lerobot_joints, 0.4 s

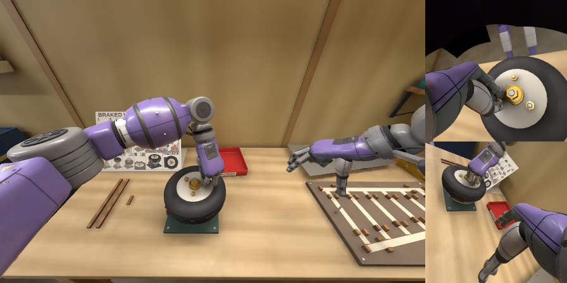R joints 48 64 -2 123 87 -87 -7, 416 -266 1069, 0 0 -100, 70 71 0, 96, tips 15 -12 123, 23 106 124, 6 106 125, -10 40 66. L joints 106 20 -81 80 104 -95 -88, 481 26 995, 22 13 -97, 83 50 26, 4, tips 15 -37 124, 23 -55 125, 7 -57 125, -10 -42 60. Torso joints 455. Base. Head 0 34. Camera 164 0 1359, 83 0 -56, 0 -100 0
{"right_j1.pos": 48.3, "right_j2.pos": 64.1, "right_j3.pos": -1.7, "right_j4.pos": 123.1, "right_j5.pos": 87.0, "right_j6.pos": -86.6, "right_j7.pos": -6.9, "right_grip.pos": 100, "right_thumb_x.pos": 15.3, "right_thumb_y.pos": -12.2, "right_thumb_z.pos": 122.9, "right_index_x.pos": 23.5, "right_index_y.pos": 106.0, "right_index_z.pos": 124.1, "right_middle_x.pos": 6.2, "right_middle_y.pos": 106.4, "right_middle_z.pos": 125.5, "right_ring_x.pos": -9.7, "right_ring_y.pos": 40.5, "right_ring_z.pos": 66.0, "left_j1.pos": 106.2, "left_j2.pos": 19.6, "left_j3.pos": -81.0, "left_j4.pos": 79.6, "left_j5.pos": 104.2, "left_j6.pos": -94.8, "left_j7.pos": -87.8, "left_grip.pos": 5, "left_thumb_x.pos": 15.1, "left_thumb_y.pos": -36.6, "left_thumb_z.pos": 123.8, "left_index_x.pos": 23.4, "left_index_y.pos": -55.1, "left_index_z.pos": 124.9, "left_middle_x.pos": 6.6, "left_middle_y.pos": -57.1, "left_middle_z.pos": 124.7, "left_ring_x.pos": -9.9, "left_ring_y.pos": -41.5, "left_ring_z.pos": 60.0, "t1.pos": 454.8, "forward.pos": 0.0, "left.pos": 0.0, "turn_left.pos": 0.0, "pan.pos": 0.1, "tilt.pos": 34.4}

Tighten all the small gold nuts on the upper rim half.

{"right_j1.pos": 48.2, "right_j2.pos": 64.2, "right_j3.pos": -1.5, "right_j4.pos": 123.2, "right_j5.pos": 87.2, "right_j6.pos": -86.6, "right_j7.pos": -6.9, "right_grip.pos": 100, "right_thumb_x.pos": 15.0, "right_thumb_y.pos": -12.0, "right_thumb_z.pos": 122.8, "right_index_x.pos": 23.4, "right_index_y.pos": 106.3, "right_index_z.pos": 124.5, "right_middle_x.pos": 6.7, "right_middle_y.pos": 106.8, "right_middle_z.pos": 125.3, "right_ring_x.pos": -9.7, "right_ring_y.pos": 40.5, "right_ring_z.pos": 65.9, "left_j1.pos": 106.4, "left_j2.pos": 17.7, "left_j3.pos": -81.7, "left_j4.pos": 80.6, "left_j5.pos": 104.1, "left_j6.pos": -100.0, "left_j7.pos": -102.0, "left_grip.pos": 0, "left_thumb_x.pos": 15.1, "left_thumb_y.pos": -42.6, "left_thumb_z.pos": 121.9, "left_index_x.pos": 23.2, "left_index_y.pos": -52.5, "left_index_z.pos": 124.3, "left_middle_x.pos": 6.4, "left_middle_y.pos": -55.5, "left_middle_z.pos": 124.5, "left_ring_x.pos": -9.9, "left_ring_y.pos": -41.5, "left_ring_z.pos": 60.1, "t1.pos": 454.6, "forward.pos": 0.1, "left.pos": 0.0, "turn_left.pos": 0.0, "pan.pos": 0.0, "tilt.pos": 34.4}
